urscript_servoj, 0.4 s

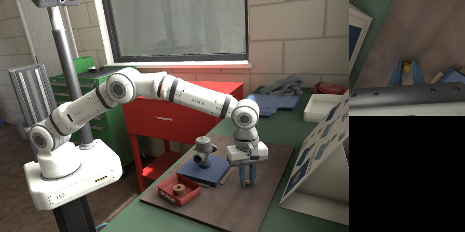R joints -37 59 52 0 69 -113, 634 437 849, 0 0 -100, -50 -87 0, 18. Torso joints 420. Base. Camera 1110 -85 1348, -80 49 -35, 56 82 -12
servoj([-0.6528, 1.0218, 0.9061, -0.0063, 1.2121, -1.9680])
rq_move(213)
set_torso([0.420])
set_base([0.000, 0.000, 0.0000])

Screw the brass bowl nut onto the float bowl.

servoj([-0.6568, 0.9467, 0.8806, -0.0057, 1.3123, -2.0690])
rq_move(255)
